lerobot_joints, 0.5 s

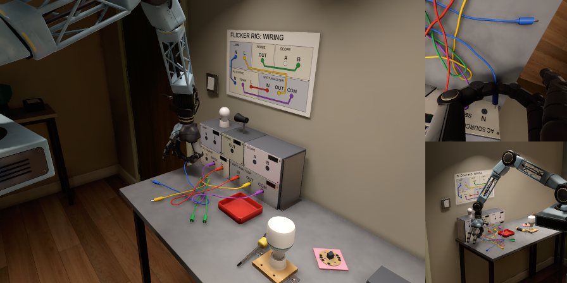R joints 4 62 17 92 -27 29 -68, 766 113 67, 2 4 -100, -11 99 4, 0, tips 0 -11 158, 30 98 175, 0 9 160, -30 98 175. Torso joints 679. Base. Camera -19 -688 620, 71 59 -38, 64 -77 -1
{"j1.pos": 3.8, "j2.pos": 61.7, "j3.pos": 17.1, "j4.pos": 91.9, "j5.pos": -27.1, "j6.pos": 29.1, "j7.pos": -67.9, "grip.pos": 0, "thumb_x.pos": 0.0, "thumb_y.pos": -11.4, "thumb_z.pos": 157.8, "index_x.pos": 30.3, "index_y.pos": 97.7, "index_z.pos": 174.8, "middle_x.pos": 0.0, "middle_y.pos": 8.6, "middle_z.pos": 160.4, "ring_x.pos": -30.3, "ring_y.pos": 97.5, "ring_z.pos": 174.9, "t1.pos": 679.3, "forward.pos": 0.0, "left.pos": 0.0, "turn_left.pos": 0.0}

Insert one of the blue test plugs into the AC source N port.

{"j1.pos": -1.2, "j2.pos": 65.2, "j3.pos": 11.3, "j4.pos": 85.2, "j5.pos": -21.8, "j6.pos": 29.9, "j7.pos": -53.9, "grip.pos": 0, "thumb_x.pos": 0.0, "thumb_y.pos": 7.6, "thumb_z.pos": 144.7, "index_x.pos": 30.3, "index_y.pos": 95.7, "index_z.pos": 175.8, "middle_x.pos": 0.0, "middle_y.pos": -20.4, "middle_z.pos": 138.4, "ring_x.pos": -30.3, "ring_y.pos": 95.5, "ring_z.pos": 175.9, "t1.pos": 679.2, "forward.pos": 0.2, "left.pos": 0.0, "turn_left.pos": 0.0}
